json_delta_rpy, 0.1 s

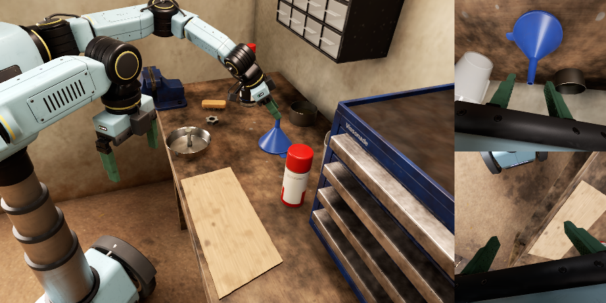R 419 51 251, 0 0 -100, 0 100 0, 110. L 546 552 135, 50 28 -82, -50 87 -1, 50. Camera 827 -326 676, -36 70 -61, 89 46 1

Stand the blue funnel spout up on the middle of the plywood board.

{"right": {"position": {"x": 0.0, "y": -0.1, "z": 0.0}}, "left": {"position": {"x": 4.2, "y": 2.0, "z": -7.4}}}
